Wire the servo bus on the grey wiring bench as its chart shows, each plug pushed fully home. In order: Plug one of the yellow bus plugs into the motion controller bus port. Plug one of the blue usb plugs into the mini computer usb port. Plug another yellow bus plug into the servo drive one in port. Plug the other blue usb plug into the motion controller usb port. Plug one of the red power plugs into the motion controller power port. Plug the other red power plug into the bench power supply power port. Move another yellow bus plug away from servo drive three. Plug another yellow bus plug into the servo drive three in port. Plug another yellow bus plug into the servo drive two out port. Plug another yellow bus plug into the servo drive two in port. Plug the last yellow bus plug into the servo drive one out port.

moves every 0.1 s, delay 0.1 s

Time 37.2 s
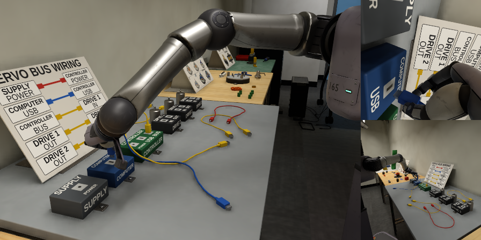C518 R454576426521563575403507522005t514526604i513551606m506538552r492537547e519506428

hold
hold
R501498499498504502500
R501498499496508504500
R500497499495511506500
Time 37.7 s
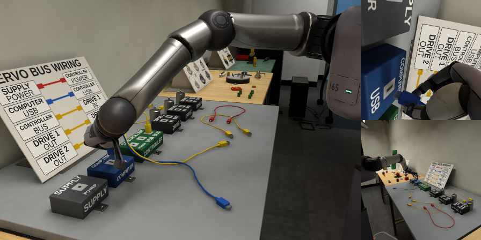C518 R454576426522564574403506524005t513526604i513550606m506538552r492537547e519507428

R500497500495511506500
R500498499496508504500
R501498500498505502500
hold
hold
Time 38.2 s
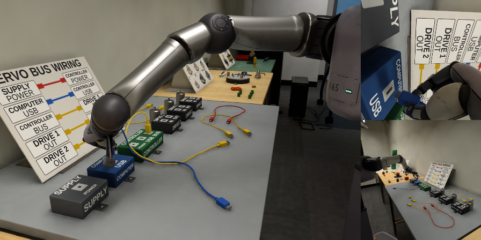C518 R454576426527569567407502535005t513526604i513550606m506538552r492537547e519508428

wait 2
R500501500501498501500
R500504500501496502500
R500505500501496502500
R500506500501497502500
R500506500
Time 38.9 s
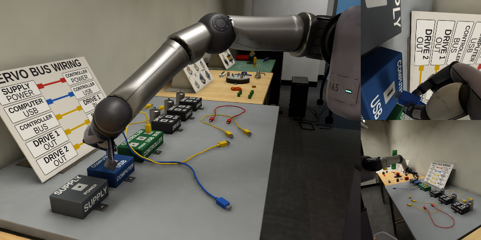C518 R454577426524569568406500533005t513526604i513550606m506538552r492537547e519508428

R501506499
R502506499
R503505499500502500500
R503505499500503500500
R503505499500503500500t501513496i502486495
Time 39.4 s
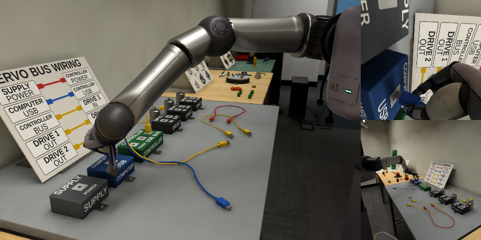C518 R454580426523569569405499532005t513526604i513550606m506538552r492537547e519510427

Rt502515495i503484494
Rt503518494i503482492
R500499500500499500500t504520493i504479491
hold
hold
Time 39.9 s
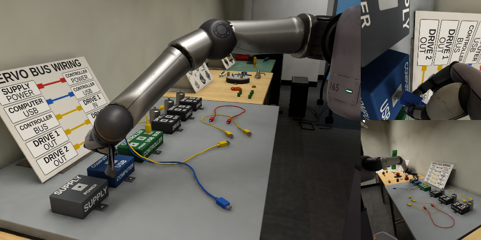C518 R454580426524568569406499534005t512527604i513551605m506538552r492537547e519511426

hold
hold
hold
R501496499499499499500t503523491i504478490
R501492499
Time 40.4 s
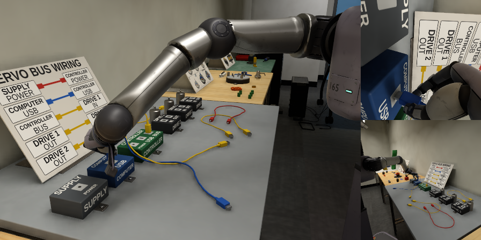C518 R454580426523568569406499533005t512526604i513550605m506538552r492537547e519511427

R501488500500499500500t503520493i503481492
R501487500t502513496i501487495
R502490500t503510497i497488496
Rt506509497i494488495
Ri500488496
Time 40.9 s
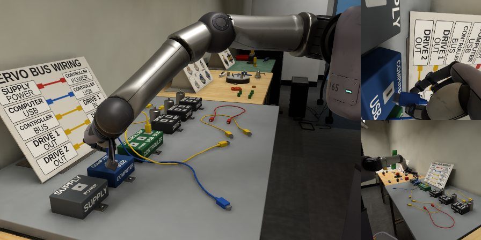C518 R454576426523569569405499532005t511527604i516551606m506538552r492537547e519507428

Ri501489496
hold
Rt499511497
hold
hold
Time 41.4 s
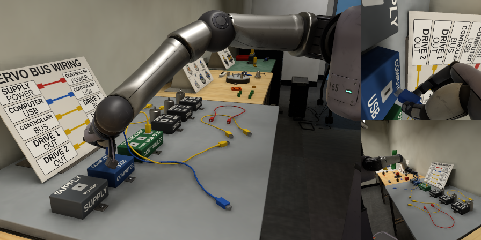C518 R454576426523569569405499532005t516526604i513550606m506538552r492537547e519507428

R501500499502497497500
R501500499505493494500
R502501498508489491500
R502501498509488490500
R502501498507491492500
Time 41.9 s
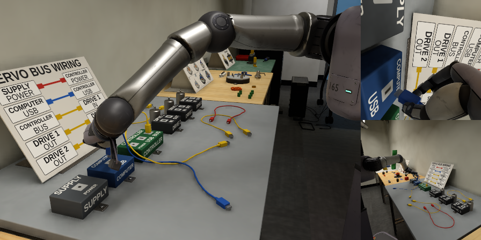C518 R454576426522564574404503526005t515526604i513550606m506538552r492537547e519507427

hold
hold
R501499500500499500500
hold
hold
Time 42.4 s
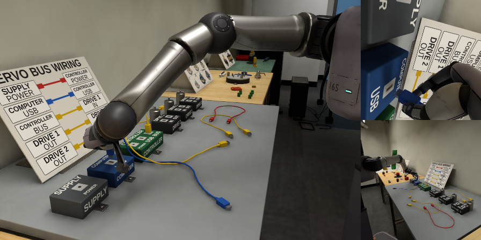C518 R454576426520558579402509519005t515526604i513550606m506538552r492537547e519508427

Rt499511497
R501499500499502501500
R501501500498506502500
R500503501498508503500
R500506500
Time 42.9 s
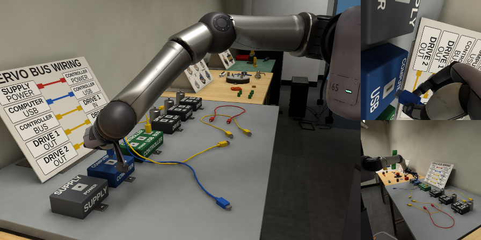C518 R454576426521559578402508521005t514526604i513550605m506538552r492537547e519508427

R501507500
R501506500
R502506500
R502505500500502500500
R503505499500503500500
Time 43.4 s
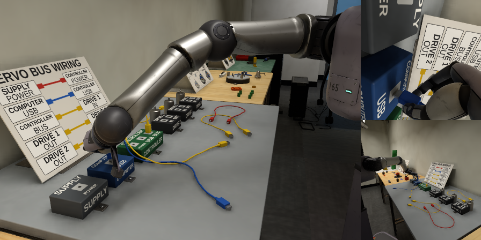C518 R454580426524560576404506525006t514526604i513550605m506538552r492537547e519513425

R503504499
Rt501513496i503486495
Rt502515496i503483494
Rt502516494i503481492
Rt503518494i503478491
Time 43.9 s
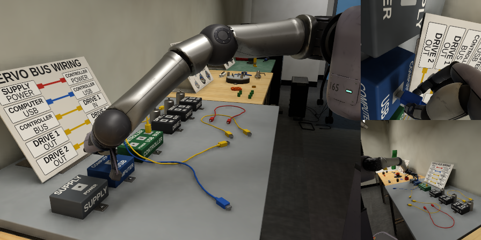C518 R454580426526560575404506528004t512527604i514551606m506538552r492537547e520514424

Rt504520493i505476490
R502500499t504521492i505475489
R502496499
R502491499i505476489
R502487500
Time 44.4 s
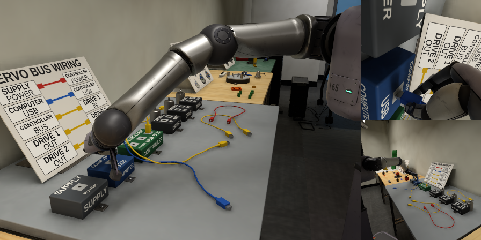C518 R454580426526560575404506528004t512528604i513551606m506538552r492537547e520514424

R501487500t502516495i503481493
R501491500t502509497i502488496
hold
Rt501510497
hold
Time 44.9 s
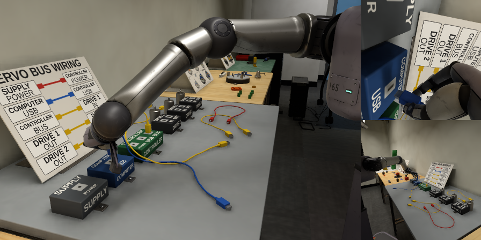C518 R454576426526560575404507528005t513526605i513551606m506538552r492537547e519511426

hold
R501498499497503502500
R500497499494505504500
R500497499494505504500
hold
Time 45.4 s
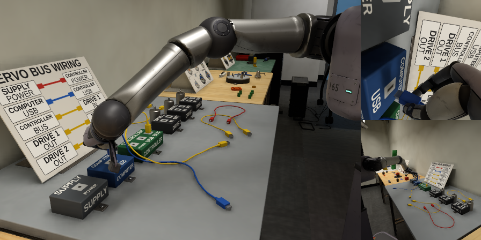C518 R454576426527564572405505531005t513526605i513550606m506538552r492537547e519510426

hold
hold
hold
R500501501
R499503502501499501500
R499505502
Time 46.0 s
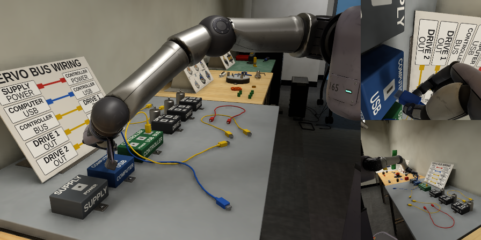C518 R454576426527566570406505532005t513526605i513550606m506538552r492537547e519510427

R500506501
R500506500
R501506499
R501506499
R503506499500501500500
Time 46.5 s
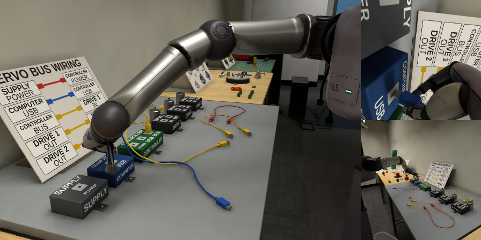C518 R453579426526565571405504532005t513526605i513550606m506538552r492537547e519512426

R504505499500502500500
R504505499500503500500t501512496i502488496
Rt502515496i503485495
Rt503516494i503482493
R500499500500499500500t504519493i504479491
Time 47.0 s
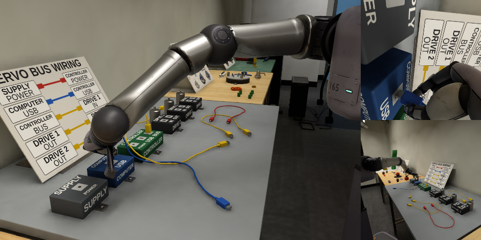C518 R454580426528565571406503534005t512527604i513551606m506538552r492537547e519515425

hold
hold
hold
R501500500
hold
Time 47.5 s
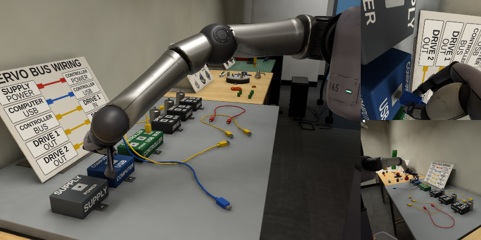C518 R454580426527565571406503533005t513527604i513550606m506538552r492537547e519514425

R502500499500499499500t502512496i502486495
R503500498500498500500t502511497i502488496
R504501498t502514496i503485495
R504502498t502516495i503483494
R503503499500501501500t502518493i503480492
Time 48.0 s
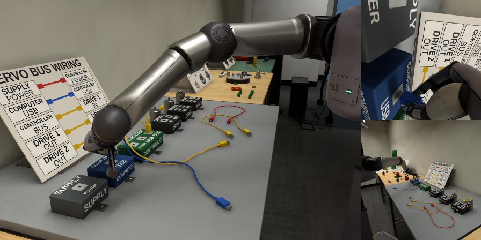C518 R454580426526565571405503532005t513527604i513551606m506538552r492537547e519513426

R502504499500502501500t502519492i504477490
R503505499500502501500t502521492i501475488
R504505499t504520492
hold
Ri504476489
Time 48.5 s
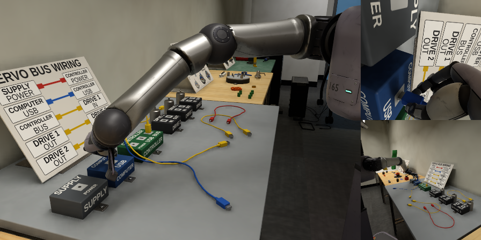C518 R454581426526565571406501533004t511528604i514551606m506538552r492537547e519514425

hold
hold
R502505500501501501500
R503507499501502502500t506530486i507468482
R504510499501503503500t506532483i508466479
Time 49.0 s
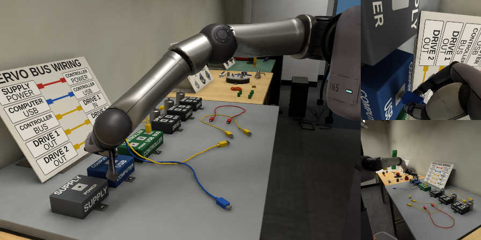C518 R455581426526565571406501533004t512528604i513551606m506538552r492537547e519514425

R504511500501504503500t507532483i508465479
R505513500
R505514501501503500500t506532483
R505514501500502499500
R506513501
